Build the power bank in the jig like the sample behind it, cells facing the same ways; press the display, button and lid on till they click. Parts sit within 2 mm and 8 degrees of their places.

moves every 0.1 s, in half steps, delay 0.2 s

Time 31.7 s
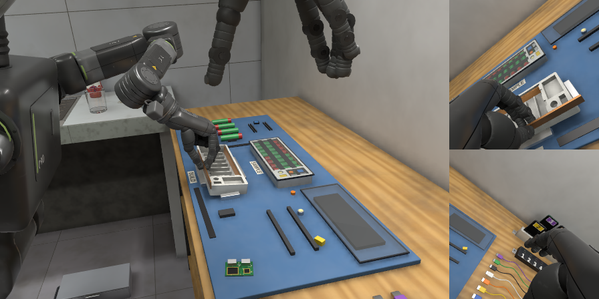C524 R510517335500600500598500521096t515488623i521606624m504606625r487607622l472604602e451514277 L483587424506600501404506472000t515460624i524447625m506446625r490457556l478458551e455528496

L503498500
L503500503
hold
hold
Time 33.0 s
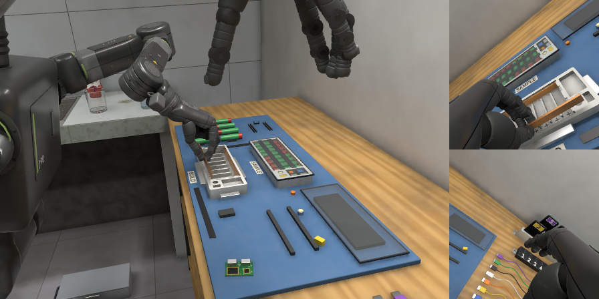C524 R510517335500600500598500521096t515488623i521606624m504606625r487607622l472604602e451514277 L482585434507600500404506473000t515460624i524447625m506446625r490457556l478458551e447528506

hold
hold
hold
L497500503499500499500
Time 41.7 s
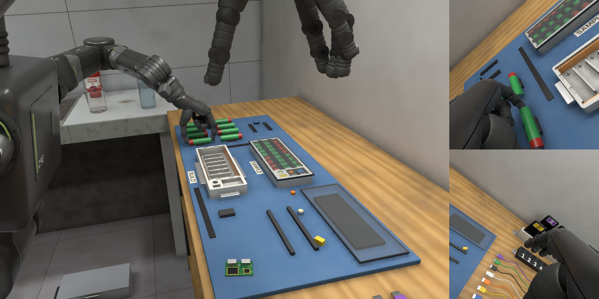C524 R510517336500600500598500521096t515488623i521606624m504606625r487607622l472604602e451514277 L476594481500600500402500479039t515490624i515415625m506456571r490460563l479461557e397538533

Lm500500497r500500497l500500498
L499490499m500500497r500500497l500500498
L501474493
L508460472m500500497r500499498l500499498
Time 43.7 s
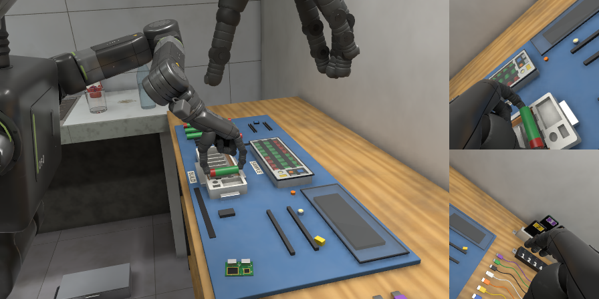C524 R510517335500600500598500521096t515488623i521606624m504606625r487607622l472604602e451514277 L494587421500600500402500479040t515490624i515415625m506455563r490458556l478458551e456526493

hold
Lt501488500r500499500
L499498504
hold
hold
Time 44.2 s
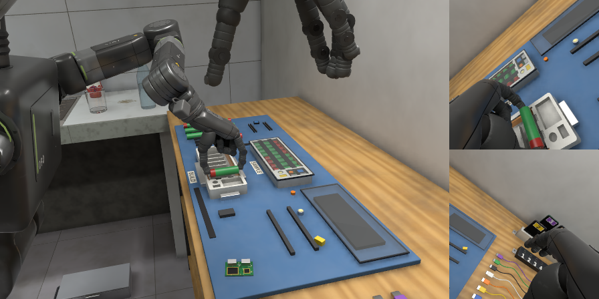C524 R510517335500600500598500521096t515488623i521606624m504606625r487607622l472604602e451514277 L494587421500600500402500479040t515490624i515416625m506455563r490458556l478458551e456526493

hold
L497498500501500499500
L494498500
L494500500
L496506501
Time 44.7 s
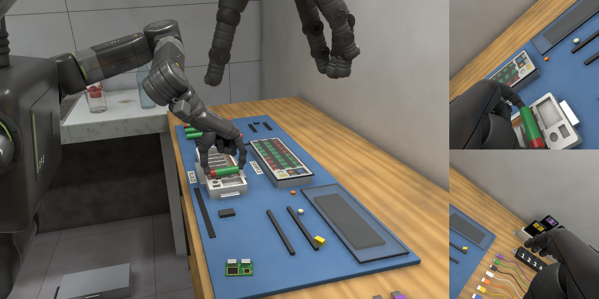C524 R510517335500600500598500521096t515488623i521606624m504606625r487607622l472604602e451514277 L494587421500600500402500479040t515490625i515416625m506455563r490457556l478458551e456526493

L499510501
L499508501
hold
hold
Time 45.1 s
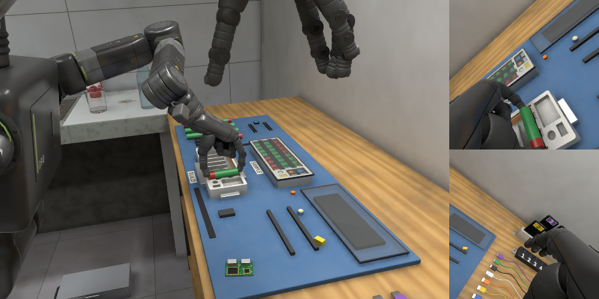C524 R510517335500600500598500521096t515488623i521606624m504606625r487607622l472604602e451514277 L494589421500600501402500479040t515490625i515416625m506455563r490457556l478458551e456527493

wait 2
Lt501490499i500509500
Lt500496500i500504500
Lt500501500i500499500
L497496503
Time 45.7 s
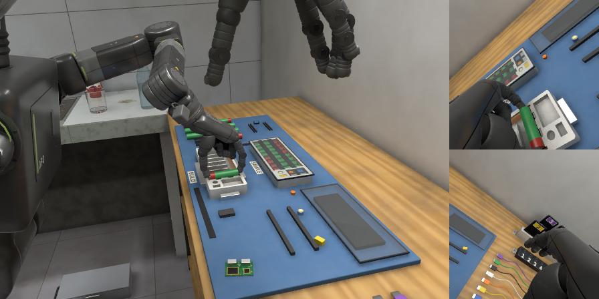C524 R510517335500600500598500521096t515488623i521606624m504606625r487607622l472604602e451514277 L494589421500600501402500479040t515490625i515415625m506455563r490457556l478458551e456528493

L499490516t500502500i500498500
L498484534t500502500i500498500
L500484566t500505500i500495500m500500501r500500501l500500501
L500490595t500508500i500492500m500501505r500501502l501502503e439498580
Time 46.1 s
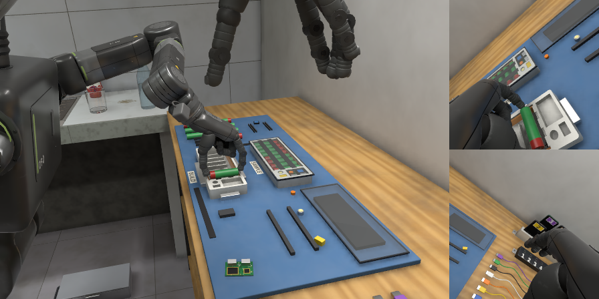C524 R510517335500600500598500521096t515488623i521606624m504606625r487607622l472604602e451514277 L494588423500600501402500479043t515493625i515413625m506455563r490457556l478458551e456527494

L503494615m500501506r500502506l500501503e424500588
L502496619m500500506r500501504l501502505
L502498619m500500506l500501504
L501498620m500500505r500500502l500500503
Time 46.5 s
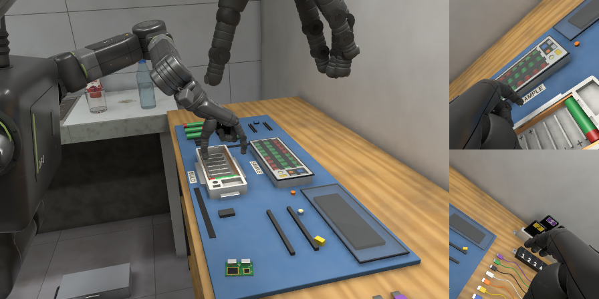C524 R510517336500600500598500521096t515488623i521606624m504606625r487607622l472604602e451514277 L495587442500600500402500479054t515500625i515405625m506456568r490459560l478460554e445527508

L501498620m500500504l500500502e406512560
L502498619m500500502r500500502
L502496619r500500502
L502500619r500500502l501500501
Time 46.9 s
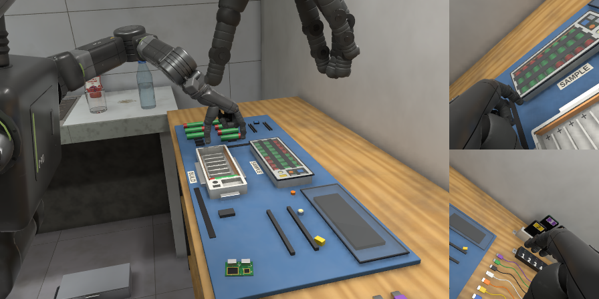C524 R510517335500600500598500521096t515488623i521606624m504606625r487607622l472604602e450514277 L495587466500600500402500479055t515501625i515405625m506456574r490459563l478460558e426530523

L503498617
L502498607r500501501
L500504581r500501501
L499510547
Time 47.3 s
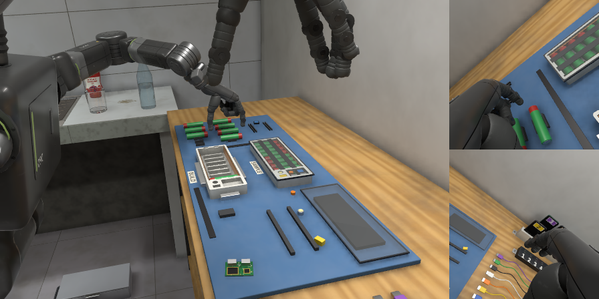C524 R510517336500600500598500521096t515488623i521606624m504606625r487607622l472604602e450514277 L496587490500600500402500479055t515501625i515405625m506456574r490459565l479461559e409534531

L499508518
L499502504
hold
hold
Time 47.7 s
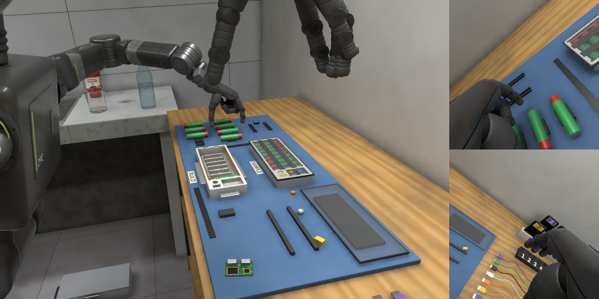C524 R510517336500600500598500521096t515488623i521606624m504606625r487607622l472604602e450514277 L496588499500600500402500479055t515501625i515405625m506456574r490460566l479461559e403536532

hold
hold
L499498499
hold
hold
L499498499
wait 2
L500508497t500499500i500503500
L500518497499500501500t500497500i500506500
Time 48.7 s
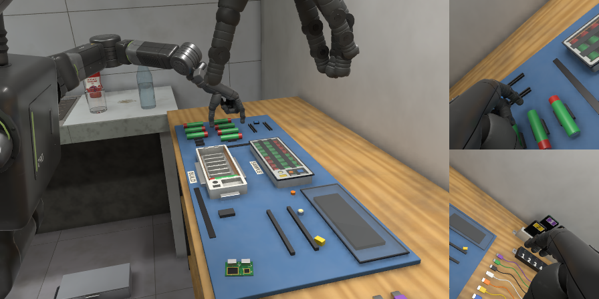C524 R510517336500600500598500521096t515488623i521606624m504606625r487607622l472604602e450514277 L496589498500600500402500479055t515501625i515405625m506456574r490460566l479461559e403536532

L500524497
L499520499t500497500i500506500
L499512499t500497499i500506500e503496500
Li500505500
